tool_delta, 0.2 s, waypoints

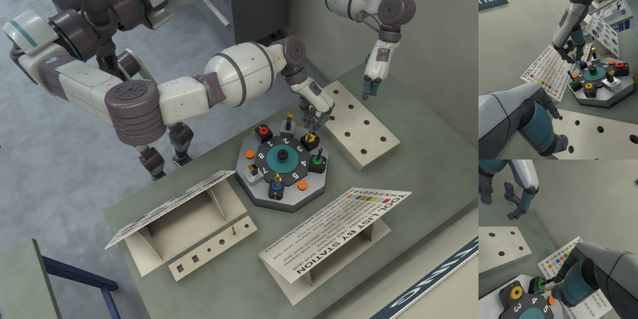R 168 914 589, -9 97 -24, 82 -6 -57, 0, tips 21 45 153, 24 70 155, 9 55 79. L 367 931 739, 0 100 -1, 25 1 97, 24, tips 22 -27 153, 22 -89 155, 8 -54 92. Base. Camera 1164, -6 89 46, 100 7 0

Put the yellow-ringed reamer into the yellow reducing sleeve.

R533493503498500490501t501508498i501491497m500500500 L499499500t500500500i500500500m500500500 B500500500
